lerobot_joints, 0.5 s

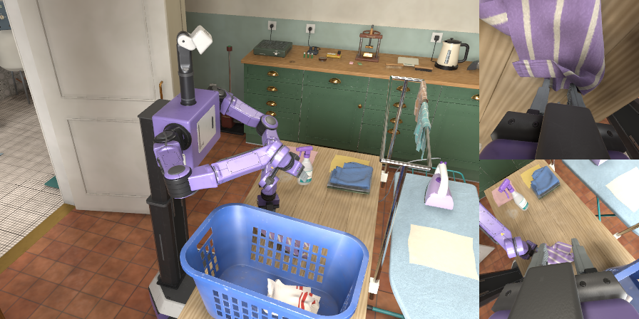R joints 99 60 91 99 -46 -70 -9, 572 -171 1179, 30 60 -74, 90 -44 0, 49. L joints 65 11 80 83 -88 -87 38, 424 -30 814, 0 0 -100, -91 -42 0, 37. Torso joints 841. Base. Camera 761 -1435 2032, -27 80 -53, 95 31 -1
{"right_j1.pos": 99.4, "right_j2.pos": 60.4, "right_j3.pos": 90.8, "right_j4.pos": 99.4, "right_j5.pos": -45.9, "right_j6.pos": -70.5, "right_j7.pos": -8.8, "right_grip.pos": 52, "left_j1.pos": 65.1, "left_j2.pos": 11.2, "left_j3.pos": 79.8, "left_j4.pos": 83.3, "left_j5.pos": -88.0, "left_j6.pos": -87.1, "left_j7.pos": 38.1, "left_grip.pos": 40, "t1.pos": 840.7, "forward.pos": 0.0, "left.pos": 0.0, "turn_left.pos": 0.0}

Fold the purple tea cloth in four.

{"right_j1.pos": 99.4, "right_j2.pos": 60.4, "right_j3.pos": 90.8, "right_j4.pos": 99.3, "right_j5.pos": -45.8, "right_j6.pos": -70.5, "right_j7.pos": -8.9, "right_grip.pos": 52, "left_j1.pos": 65.0, "left_j2.pos": 11.1, "left_j3.pos": 79.8, "left_j4.pos": 83.1, "left_j5.pos": -88.1, "left_j6.pos": -87.0, "left_j7.pos": 38.0, "left_grip.pos": 34, "t1.pos": 840.6, "forward.pos": 0.0, "left.pos": 0.0, "turn_left.pos": 0.0}
